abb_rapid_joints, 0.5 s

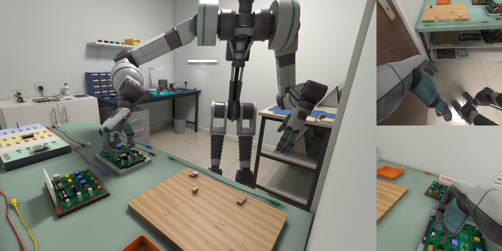R joints -3 68 -15 114 24 -49 89, 544 -469 68, 21 27 -94, 80 -60 0, 4, tips 24 41 134, 27 74 135, 9 56 79. L joints -22 19 5 138 38 -91 10, 256 187 50, -40 -26 -88, -91 25 34, 119, tips 21 14 152, 30 -130 154, 6 -130 154. Torso joints 569. Base. Camera 1132 -182 376, -95 -8 -31, -9 100 2
T_ROB_R: MoveAbsJ [-3.2,67.6,-15.5,113.6,23.5,-49.2,88.7], vmax, fine, tool0;
T_ROB_R: g_MoveTo 4.1;
T_ROB_R: Set_thumb [23.9,40.6,133.7];
T_ROB_R: Set_index [27.3,73.9,135.4];
T_ROB_R: Set_middle [8.8,56.3,78.7];
T_ROB_L: MoveAbsJ [-21.7,18.6,4.7,138.5,37.7,-91.1,9.7], vmax, fine, tool0;
T_ROB_L: g_MoveTo 119.0;
T_ROB_L: Set_thumb [21.4,13.6,151.9];
T_ROB_L: Set_index [29.9,-129.6,153.6];
T_ROB_L: Set_middle [5.8,-130.1,154.5];
Set_torso [569.1];
Set_base [0.0,0.0,0.0];

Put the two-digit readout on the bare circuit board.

T_ROB_R: MoveAbsJ [-26.8,81.0,-2.3,112.7,20.5,-36.0,102.7], vmax, fine, tool0;
T_ROB_R: g_MoveTo 0.0;
T_ROB_R: Set_thumb [26.1,52.7,127.7];
T_ROB_R: Set_index [28.8,64.0,130.4];
T_ROB_R: Set_middle [8.8,56.3,78.6];
T_ROB_L: MoveAbsJ [-21.5,18.7,4.7,138.6,37.6,-91.2,9.7], vmax, fine, tool0;
T_ROB_L: Set_thumb [21.3,13.5,151.9];
T_ROB_L: Set_middle [5.7,-130.1,154.5];
Set_torso [568.2];
